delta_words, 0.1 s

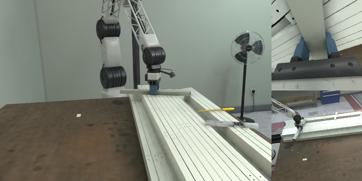R 91 315 1328, 0 100 0, -26 0 -96, 39. Camera 411, -1 23 97, 100 3 0

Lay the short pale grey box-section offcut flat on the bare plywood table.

R up 7 tipaway 0 close 39
